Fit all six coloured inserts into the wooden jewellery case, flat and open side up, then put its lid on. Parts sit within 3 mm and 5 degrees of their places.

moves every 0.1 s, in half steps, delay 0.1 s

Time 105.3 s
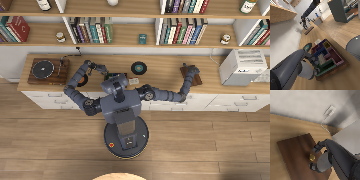C565 R657946503500600500574500568040t515519624i523575625m507574626r490540566l478539559e605891414 L432933496516599501401516499011t515466624i524440625m506440625r490459566l479461559e366885429

R500518500499500498500e501498504
R500506500
hold
hold
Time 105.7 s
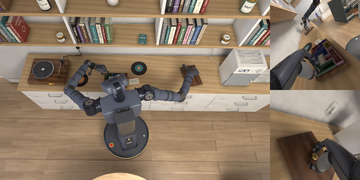C565 R657950503500600500574500568040t515519624i523575625m507574626r490540566l478539559e605891414 L432933496516599501401516499011t515466624i523440625m506440625r490459566l479461559e366885429

Rt500506500i500496500m500494500
hold
Ri500496500m500494500
Rt500505500i500496500m500494500
Rt500504500i500496500m500494500
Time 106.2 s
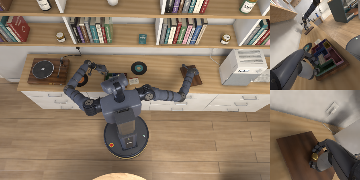C565 R657950503500600500574500568030t515525624i523570625m507568626r490540566l478539559e605891414 L432933496516599501401516499011t515466624i523440625m506440625r490459566l479461559e366885429

Rt500504500i500496500m500494500
Rt500504500i500496500m500494500
Rt500504500i500496500m500494500
Rt500502500i500496500m500494500
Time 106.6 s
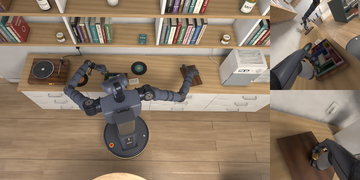C565 R657950503500600500574500568019t515529625i523565625m507561626r490540566l478539559e605891414 L432933496516599501401516499011t515466624i524440625m506440625r490459566l479461559e366885429

Rt500499499i500496500m500494499
Ri500495500m500494499
R500500500t500499500i500495500m500499499
Ri500495500
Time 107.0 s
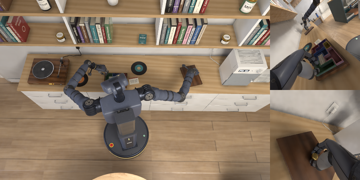C565 R657950503500600500574500568015t515529624i523561625m507556626r490540566l478539559e605891414 L432933496516599501401516499011t515466624i523440625m506440625r490459566l479461559e366885429

Ri500495500
Rt500505499i500498499m499497499
Rt501513497i499495498m499493498r500500498l501500498
Rt502520494i498493497m499490496r500500497
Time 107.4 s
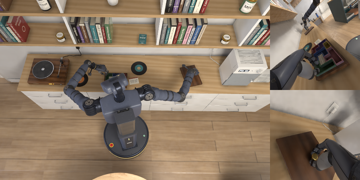C565 R657950503500600500574500568013t515528625i524557626m507556625r490540566l478539559e605891414 L432933496516599501401516499011t515466624i524440625m506440625r490459566l479461559e366885429

R500494500t502520494i498491497l501501497
R500488500t501513496i499492497m500494497r500500497
R500474500t500511497r500500497l501500498
R499456498m500493497r500500497l500500498
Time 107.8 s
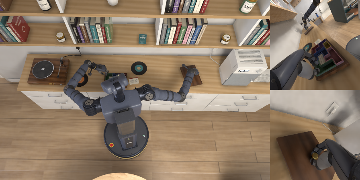C565 R657950503500600500574500568008t516533624i524557625m506553625r490540563l479540556e605891414 L432933496516599501401516499011t515466624i524440625m506440625r490459566l479461559e366885429

R499440498t500512496i498492497r500500497l500500498
R500434500t501515495i498491497m499492496l500500498
R500442500t501517495i497490497m499492496r500501497l500501498
R500458500t501518494m499492496l500501498
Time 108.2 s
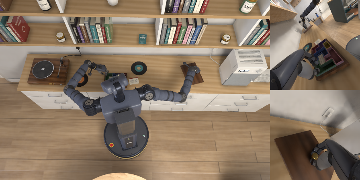C565 R657938503500600500574500568007t515532624i524556625m507552625r490540560l479540554e607888412 L432933496516599501401516499011t515466624i524440625m506440625r490459566l479461559e366885429

R500474500i497490496r500501498l500501498
Ri498491496r500501498
R499496498
Ri498489496r500501499l500501499
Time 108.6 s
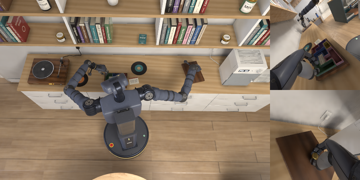C565 R658933503500600500574500568007t515533624i524557625m506551625r490541557l478541551e608886412 L432933496516599501401516499011t515466624i523440625m506440625r490459566l479461559e366885429

hold
R491498502 L493498495500498500500
R477496507r499501499 L484498488500492500500
R451496514500496500500 L466496474500484500500
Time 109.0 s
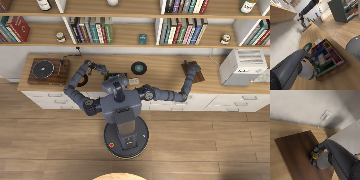C565 R656933503500600500574500568006t515533624i524557625m506550624r490542556l478542551e607887412 L431933496516599502401516498011t515466624i524440625m506440625r490459566l479461559e364884427

R423494522501494502500e499504493 L448494458500476500500
R403494526501492502500i498490496m500495497r500501500e500502497 L433494447500470500500
R395494528500490500500 L429494443500466500500
R395496528500490500500 L427492444502466499500
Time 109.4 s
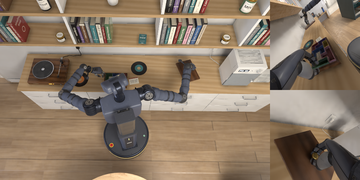C565 R642932507500600500571500571005t515533624i524557625m506550624r490543556l478542550e607888411 L421932488515599504403516482011t515466624i524440625m506440625r490459566l479461559e355883414

R395496528500488503500 L429494443499466498500
R392496525500488503500 L429494443499466498500e461460401
R392496523500488500500 L429494443500466500500e468452403
R394496521500488500500e504486526 L429492443500466500500
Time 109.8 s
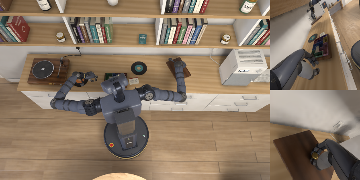C565 R615932514500600500564500577005t515533623i524557625m506550624r490543556l478542551e607888414 L403930474514599509413516454011t515466624i524440625m506440625r490459566l479461559e344873387

R392496520500486503500 L429494443500466500500
R391496518500486503500 L430494444500468500500
R391496518501486502500 L433494447499468498500
R391496515501484502500 L443494457499474498500
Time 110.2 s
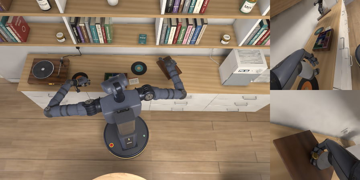C565 R591932518499600500556501583005t515533623i524557625m506550624r490543556l478542551e607886422 L388929462511599512427516434011t515466624i524440625m506440625r490459566l479461559e342862367

R390496511498484501500 L461496470500482500500
R392498510498484501500 L480500483500490500500
R390496508500482503500 L492502494
R389498504500482503500
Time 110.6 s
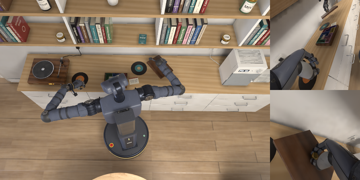C565 R568931520499600499545501589005t515533623i524557625m506550624r490543556l478542551e602889433 L381928456510599513436517425011t515466624i524440625m506440625r490459566l479461559e342857361

R389496501501480502500
R390496498501480502500
R390496495500480503500
R390496493498478501500
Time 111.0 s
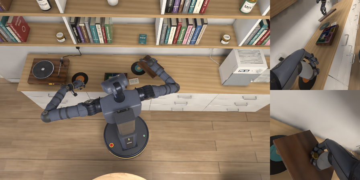C565 R543931520498600499532501595005t515533623i524557625m506550624r490543556l478542551e592899442 L381928456510599513436517425011t515466624i524440625m506440625r490459566l479461559e342857361

R392498488498476501500
R391498484500476503500
R391496481500476503500
R392496477500474503500e444522536
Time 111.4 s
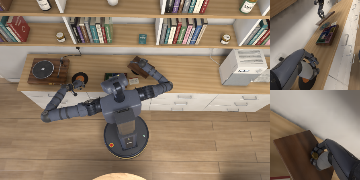C565 R522931517498600498517502599005t515533623i524557625m506550624r490543556l478542551e582906448 L381928456510599513435517425011t515466624i524440625m506440625r490459566l479461559e342857361

R394496473498472501500
R394496470498472501500t502516495i497489496m499496498 L500498500
R396496466500472503500
R398496462500470503500
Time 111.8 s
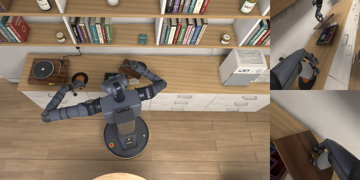C565 R496930511497600497494503600005t515534623i524557625m506550624r490543556l478542551e565912456 L381928456510599513435517425011t515466624i524440625m506440625r490459566l479461559e342857361

R399496458498470501500
R401496451498470501500
R403496447500468503500
R413498449500468503500e448504514
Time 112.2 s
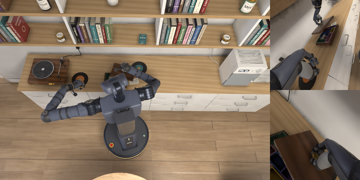C565 R474930501498600496471504596005t515534623i524557625m506550624r490543556l478542551e552915460 L381928456510599513435517425011t515466624i524440625m506440625r490459566l479461559e342857361

R425500454498472501500
R450510467498480501500
R477524483
R496526495
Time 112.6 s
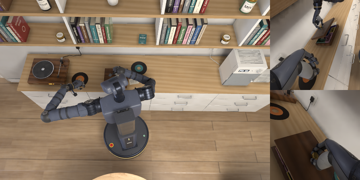C565 R460932492498600495455504589005t515534623i524557625m506550624r490543556l478542551e545916460 L380928456510599513435517425011t515466624i524440625m506440625r490459566l479461559e342857361

R503516500
R503506500
R501502502
hold
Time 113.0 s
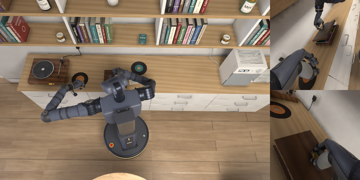C565 R460935492497600494455504589005t515534623i524557625m506550624r490543556l478542551e546917459 L381928456510599513435517425011t515466624i524440625m506440625r490459566l479461559e342857361

hold
hold
hold
R503508495498504501500
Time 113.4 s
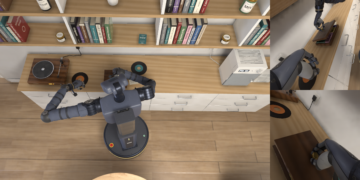C565 R460935492497600494455504589005t515534623i524557625m506550624r490543556l478542551e546917459 L381928456510599513435517425011t515466624i524440625m506440625r490459566l479461559e342857361

R503516492498506501500
R502512493498504501500
hold
hold
